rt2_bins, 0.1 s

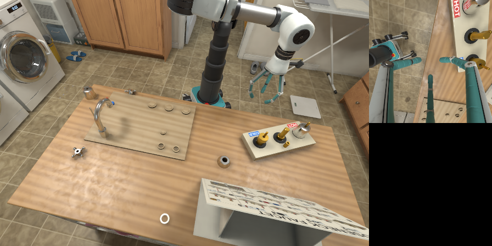R 555 -77 131, 0 0 -100, 68 -73 0, 57, tips 0 -35 199, 30 18 199, -30 17 199. Base. Camera 981 -606 698, -54 22 -81, 32 95 5

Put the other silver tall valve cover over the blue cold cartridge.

0 121 112 127 128 128 128 171 128 128 128 128 128 128 128 128 128 128 128 128
